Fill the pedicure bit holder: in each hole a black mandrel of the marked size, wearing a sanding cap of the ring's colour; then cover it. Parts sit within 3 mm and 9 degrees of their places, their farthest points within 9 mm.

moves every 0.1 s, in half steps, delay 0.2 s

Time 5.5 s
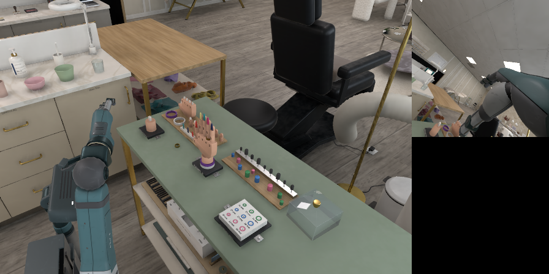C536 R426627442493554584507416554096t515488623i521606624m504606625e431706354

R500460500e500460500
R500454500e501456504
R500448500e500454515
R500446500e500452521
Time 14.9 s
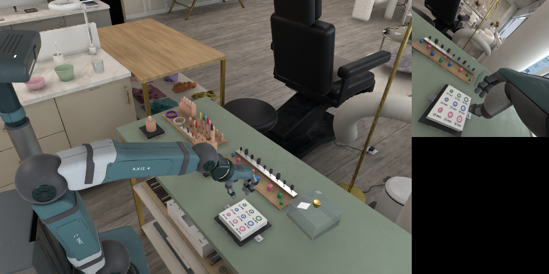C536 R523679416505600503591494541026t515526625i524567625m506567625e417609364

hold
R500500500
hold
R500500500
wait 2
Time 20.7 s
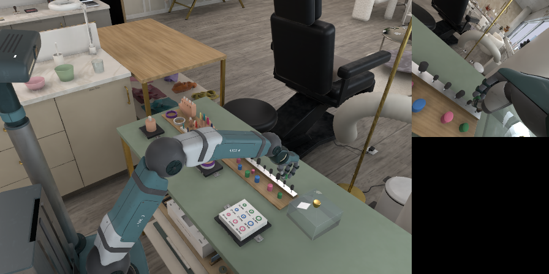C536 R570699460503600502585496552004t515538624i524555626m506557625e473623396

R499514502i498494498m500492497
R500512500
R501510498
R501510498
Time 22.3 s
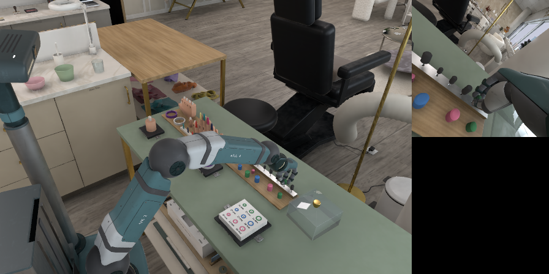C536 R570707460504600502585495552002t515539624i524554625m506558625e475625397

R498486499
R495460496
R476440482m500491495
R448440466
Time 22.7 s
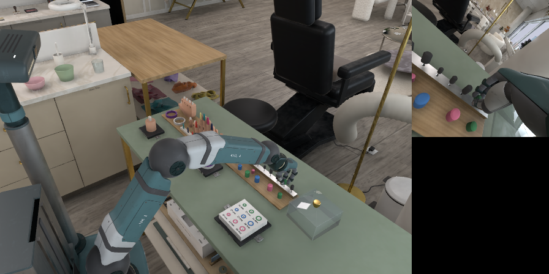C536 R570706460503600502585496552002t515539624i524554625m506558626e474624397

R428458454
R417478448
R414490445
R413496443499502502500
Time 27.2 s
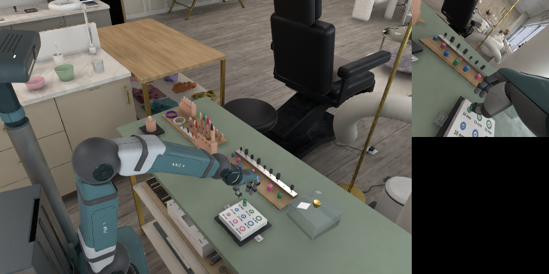C536 R532699443505600504583494556024t515528624i524566626m506567625e444609379

R517502605500484500500
R517508605500486500500
R515516592500488500500
R512520572500492500500
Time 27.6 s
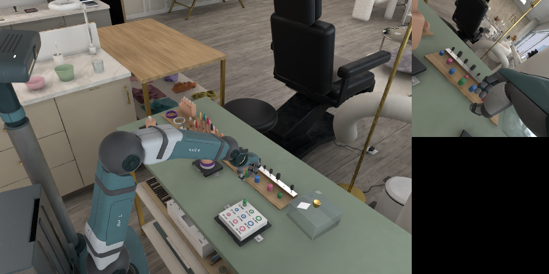C536 R536699465503600503576495565023t515528624i524566625m506566625e455613391

R506518543500494500500
R502516521
R500510506
R499506502
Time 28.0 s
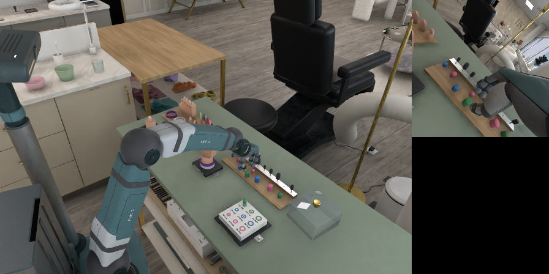C536 R538703477503600502572497569023t515528624i524566626m506566625e460617398

hold
hold
hold
hold
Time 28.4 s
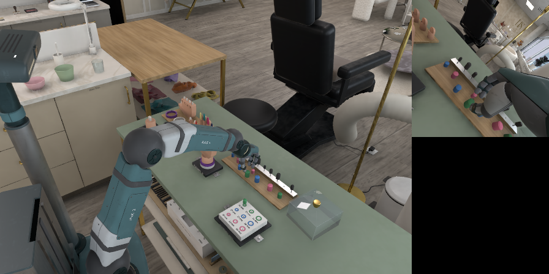C536 R538705478503600503572496569023t515528624i524566626m506566625e460617398

hold
R500512500
R500526500
R500532500
R498526499
R498514499
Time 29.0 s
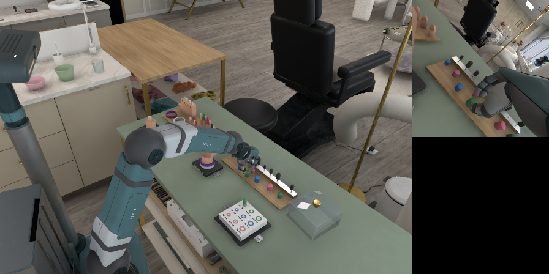C536 R538709478503600503572496569023t515528624i524566626m506566625e461618399

R500504500
hold
hold
R500502500t500505500i500495500m500495500
hold
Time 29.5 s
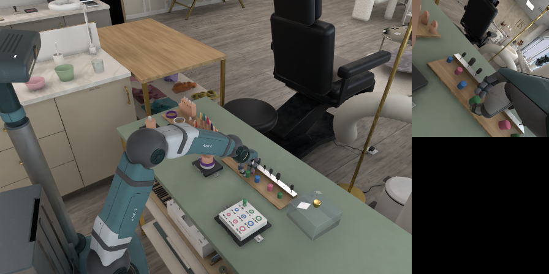C536 R538711478503600503572496569023t515528624i524566625m506566625e462618400

Ri500494500m500495500
Rt500504500i500494500m500495500
Rt500499500i500494500m500500499
R500496500t500504499i500498499m500498499
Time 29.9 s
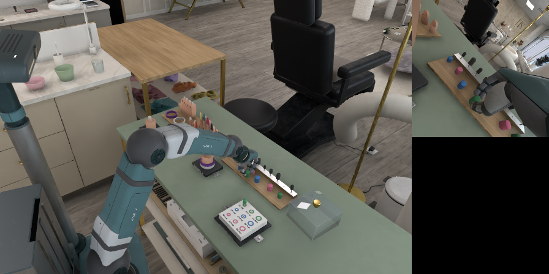C536 R538711478503600503572496569014t515532625i524560626m506561626e462618400

R502474499t501511497i499497498m500496498
R505448497t502514496i499497498
R519422491500504500500t502512496i499496498m500496498
R541414483500508500500t501511497i499494498m500494498
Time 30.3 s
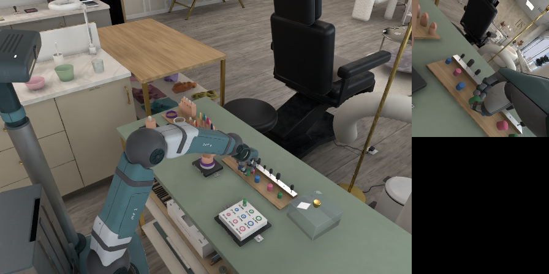C536 R539705478503600503572496569012t515533624i524560625m506560625e461617398

R569430470500512500500i499493498
R590460462500516500500
R597484460500516500500t501512496i498493498
R588496463500514500500t501514496
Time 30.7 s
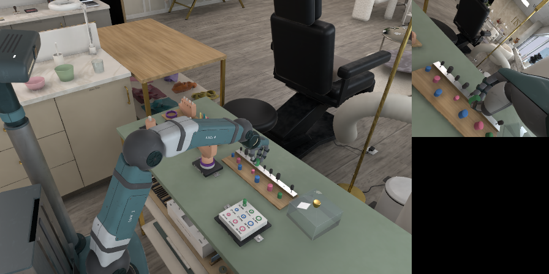C536 R551692473503600503578496563011t515533624i524559625m507559625e463618396

R560504472500510500500t501515495i498492498m499493497
R536506484500506500500t501516495
R517504491
R507504496t502515495
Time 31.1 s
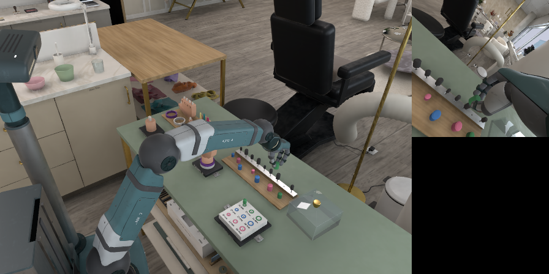C536 R564692467503600502582497557011t515533624i524560626m506559625e470622397

R502502499501500498500
R501502498
hold
hold
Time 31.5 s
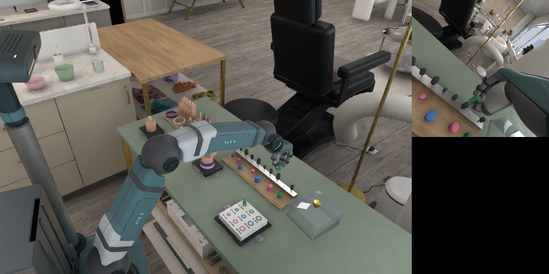C536 R565692467503600502582496557011t515534624i524560626m506559625e471622397

hold
R502514501
R504528499
R502528499
R500518500
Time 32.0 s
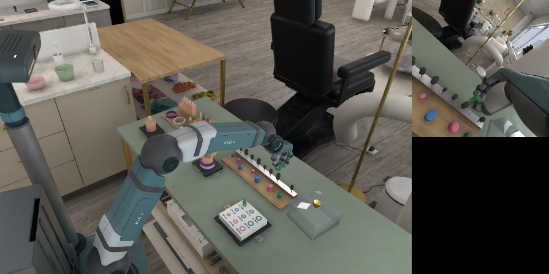C536 R566694467504600502582496557011t515534624i524560626m506559625e472622398

R500510500
R500510500
R500510500
R498510499
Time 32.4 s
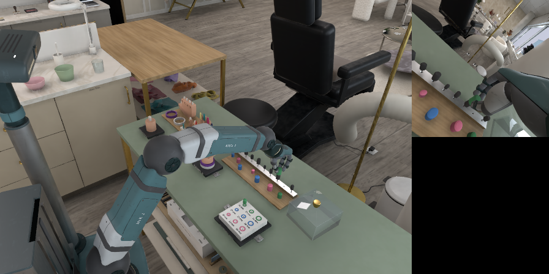C536 R566698467504600502582496557011t515534624i524560626m506559625e472623398

R498514499
R498518499
R500520500
R500524500
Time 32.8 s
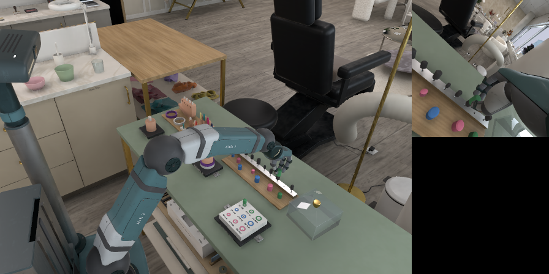C536 R566700467504600502582495556011t515534624i524560626m506559625e472623398

R500526500
R500528500
R500528500
R500528500
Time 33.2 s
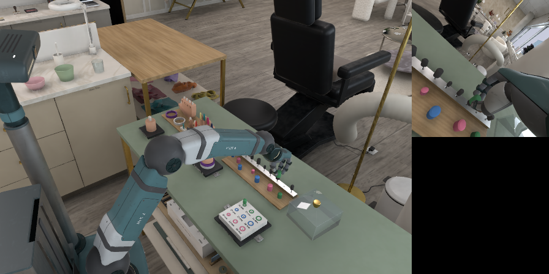C536 R566702467504600503582495556010t516534624i524560626m506559625e473624399

R498522499t500514496i498491497
hold
hold
R500514500
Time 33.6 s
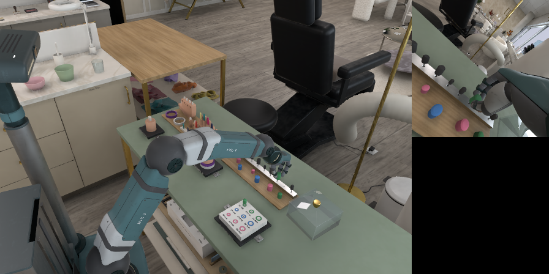C536 R566704467504600503582495556010t515534624i524559626m506559625e473624399

R500508500
R500484500
R498458493
R484438468500504500500
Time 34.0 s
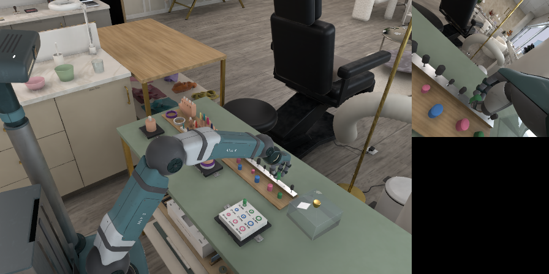C536 R566704467504600503582495556010t515534624i524559626m506559625e473624399

R466440438500506500500
R456460416500508500500
R452480409500510500500
R450492402500512500500
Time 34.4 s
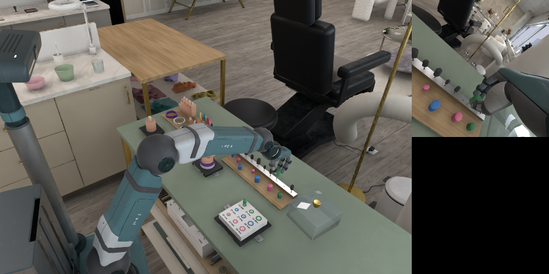C536 R561693458504600503584495554010t515534624i524559626m506559625e464616391

R448496399499512502500
R448500399499512502500
R452500402499512502500
R455502412499512502500
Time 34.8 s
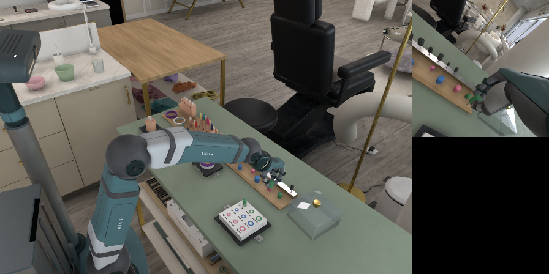C536 R550692439504600503588495547010t515534624i524559626m506559625e450610380

R464506425499512502500
R478508448
R488510471498504501500
R496508486
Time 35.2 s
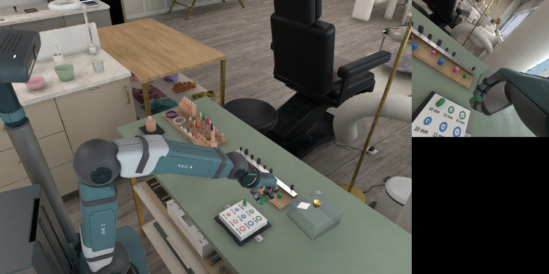C536 R542692422504600502592495539010t515534624i524559626m506559625e439608373

R500506494
hold
hold
hold
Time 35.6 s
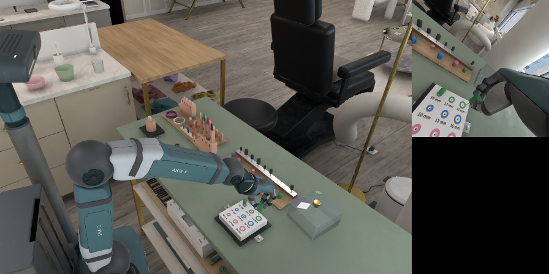C536 R541694419504600502592496538010t515534624i524559626m506559625e438607373

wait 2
R503510505
R504518507
R504520507500498500500
R501516502
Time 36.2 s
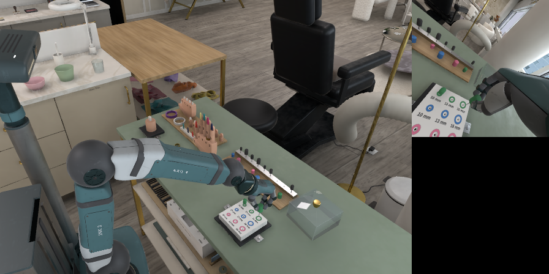C536 R541696420504600502592496538010t515534624i524559626m506559625e440608374

R500514500
R500514500
R500516500
R498516499
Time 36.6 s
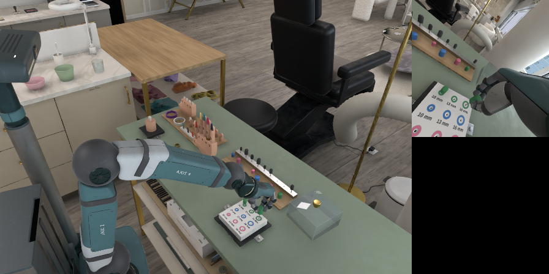C536 R541699421504600501592496539010t515534624i524559626m506559625e441608375

R500514500
R499512502
R499510502
R498508499
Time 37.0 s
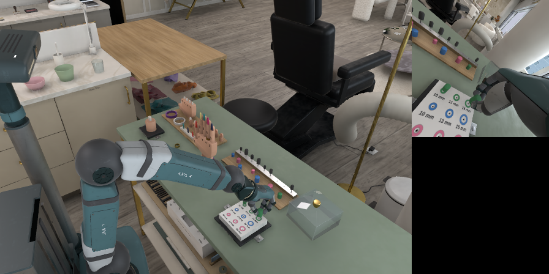C536 R541702421504600502592496539010t515534624i524559626m506559625e443608375

hold
R500502500
hold
hold
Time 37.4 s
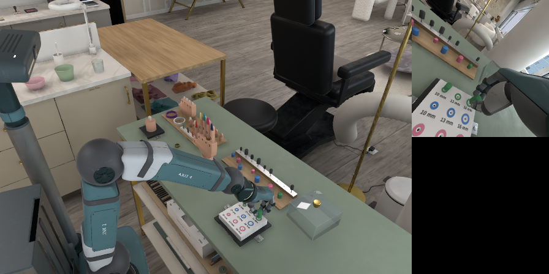C536 R541703421504600502592496539010t515534624i524559626m506559625e443608375

R500500500t501511497i499493498m500495498
Rt500504499i499498499m500498499
Rt500499500i500501500m500501500
R500496500t500497500i500503500m500503500
R503480509500498500500t500495500i500505500m500505500
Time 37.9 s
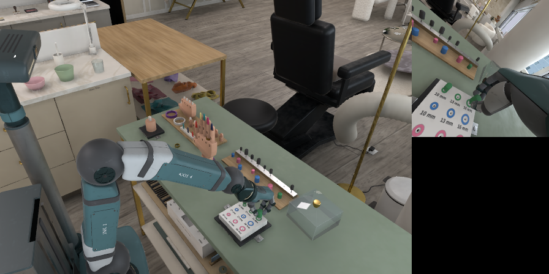C536 R541703421504600502592496539012t515533625i524560626m506560625e443608375

R510464524500496500500t500493499i500508499m500508500
R523468550500492500500t500496500i500506500m500505501
R535482579500488500500i500503500m500502500
R542494596500486500500
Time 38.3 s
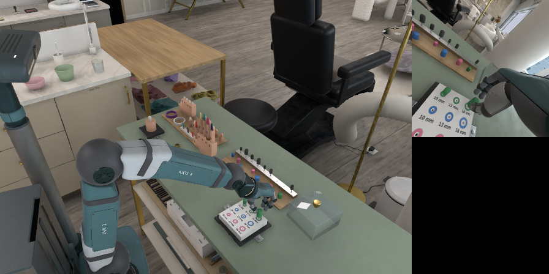C536 R542698424504600502591496541024t515527624i524566625m506566625e444608376

R541500600500486500500i500499500
R539508599500486500500
R538516597501488498500
R532528581502490499500
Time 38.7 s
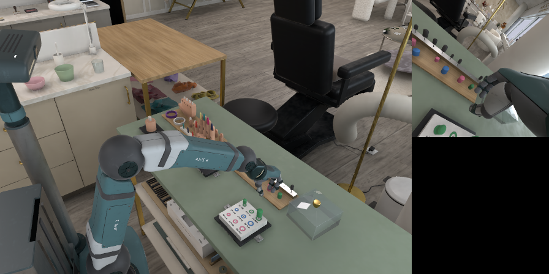C536 R551697443503600502587497550026t515526625i524568626m506567625e457613385

R522534559502494499500
R511530533
R504522514
R499512504
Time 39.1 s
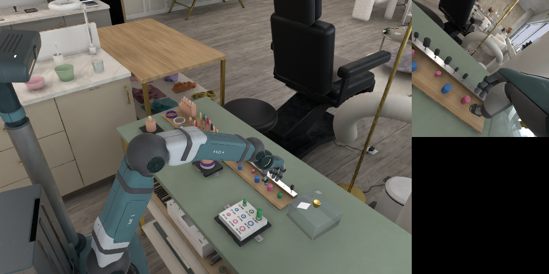C536 R557702458503600502583496555026t515526625i524567626m506567625e466618393

hold
R500502500
hold
hold
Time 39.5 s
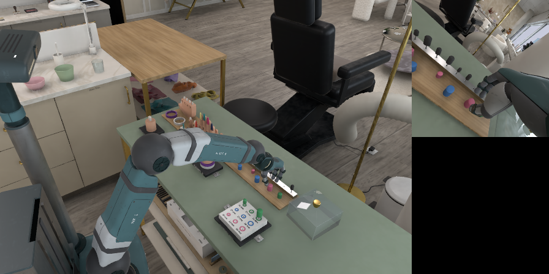C536 R557705459503600503583496555026t515526625i524567626m506567625e466618394

hold
R500512500
R499526502500498500500
R498530501
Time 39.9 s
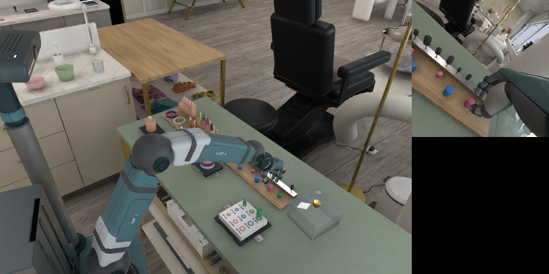C536 R557706459504600503583496555026t515526625i524567626m506567625e466618394

R498526499
R501514498500500500500
R501506498
hold
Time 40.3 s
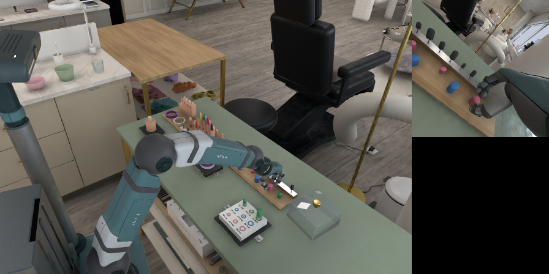C536 R557711459504600502583496556026t515526625i524567626m506567625e468619395

hold
R500500500t500506500i500494500m501496501
R500502500
Rt500506500i500494500m500495500
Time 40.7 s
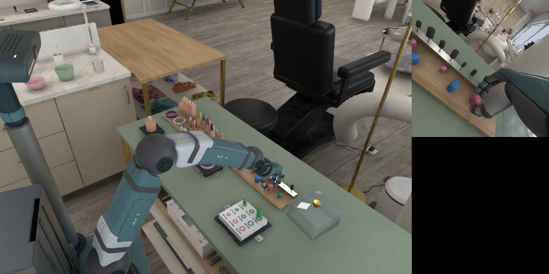C536 R557711459504600502583496555024t515527625i524566626m506566625e468619395

Rt500505500i500494500m500494500
Rt500505500i500494500m500494500
R500496500t501502499i499498499m500499499
R499478502t501508497i499497498m499497498
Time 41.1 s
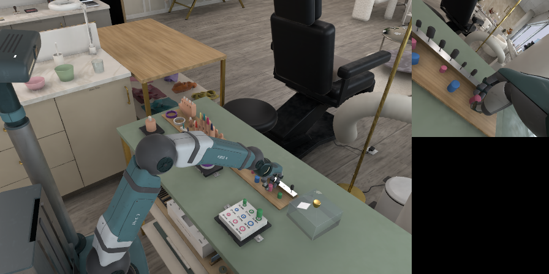C536 R557711459504600502583496555013t515532625i525559626m507560626e468619395

R501456504t502515495i498494498m499495497
R496432513500498500500t502517494i498492497m500493496
R492422527500494500500m500493497
R487430552500490500500i499491497m500492497
